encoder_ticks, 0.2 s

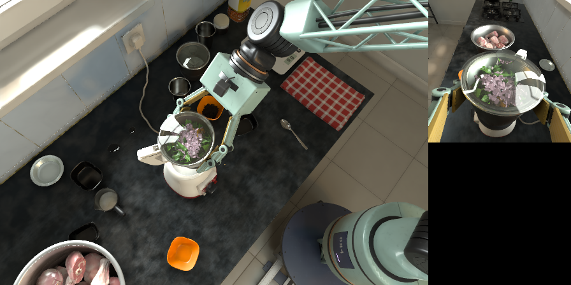R joints 40 18 114 57 56 64, 685 -249 274, 54 46 -71, 63 -77 -2, 117. Torso joints 20. Base. Camera 654 7 966, -5 -36 -93, -100 3 4
2508,2249,3345,2693,2687,2778,117,20,0,0,2048

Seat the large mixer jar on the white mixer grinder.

2508,2259,3356,2723,2663,2751,97,20,0,0,2048
